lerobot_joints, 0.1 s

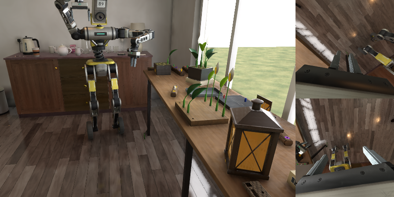R joints 154 21 -133 68 -34 105 -149, 429 -184 1312, 0 0 -100, 0 -100 0, 110. L joints 89 57 -98 108 89 -75 -13, 434 225 933, 6 -12 -99, -90 -43 0, 26. Torso joints 431. Base. Camera 2218 -277 1315, -88 32 -35, 34 94 1
{"right_j1.pos": 153.7, "right_j2.pos": 21.1, "right_j3.pos": -132.9, "right_j4.pos": 68.0, "right_j5.pos": -34.2, "right_j6.pos": 104.5, "right_j7.pos": -148.9, "right_grip.pos": 100, "left_j1.pos": 89.3, "left_j2.pos": 56.8, "left_j3.pos": -97.7, "left_j4.pos": 108.3, "left_j5.pos": 88.6, "left_j6.pos": -75.1, "left_j7.pos": -13.0, "left_grip.pos": 24, "t1.pos": 431.0, "forward.pos": 0.0, "left.pos": 0.0, "turn_left.pos": 0.0}

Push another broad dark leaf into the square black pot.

{"right_j1.pos": 153.7, "right_j2.pos": 21.1, "right_j3.pos": -132.9, "right_j4.pos": 68.0, "right_j5.pos": -34.2, "right_j6.pos": 104.6, "right_j7.pos": -148.9, "right_grip.pos": 100, "left_j1.pos": 84.1, "left_j2.pos": 53.5, "left_j3.pos": -99.9, "left_j4.pos": 103.6, "left_j5.pos": 86.1, "left_j6.pos": -70.7, "left_j7.pos": -27.5, "left_grip.pos": 24, "t1.pos": 430.8, "forward.pos": 0.0, "left.pos": 0.0, "turn_left.pos": 0.0}
